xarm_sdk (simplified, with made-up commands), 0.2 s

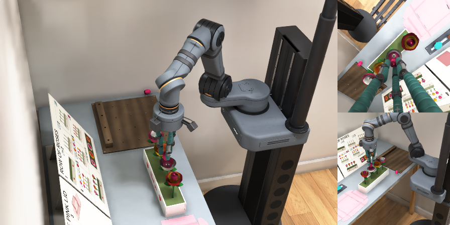R 467 211 195, 0 -1 -100, 0 100 -1, 22. Base. Camera 821 1331 1332, -23 -74 -63, -96 27 5
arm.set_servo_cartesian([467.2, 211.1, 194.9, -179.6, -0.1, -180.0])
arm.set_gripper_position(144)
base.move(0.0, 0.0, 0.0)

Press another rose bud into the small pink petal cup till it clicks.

arm.set_servo_cartesian([464.7, 213.3, 191.3, -179.6, 0.0, -180.0])
arm.set_gripper_position(109)
base.move(0.0, 0.1, 0.0)
